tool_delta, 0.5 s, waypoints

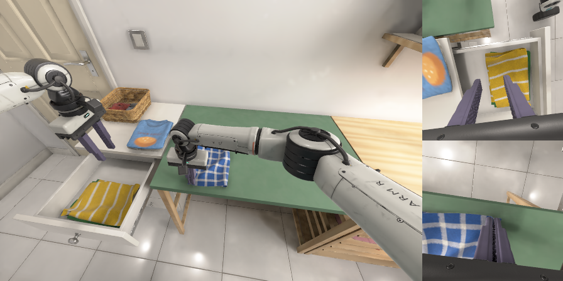R -77 547 321, 0 100 0, -99 0 14, 2. L -360 398 346, 0 100 0, -14 0 -99, 43. Base. Head 0 45. Camera 1341, 0 71 71, 100 0 0

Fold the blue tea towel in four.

R500499499500501500498 L500500500 B500500500 E500500
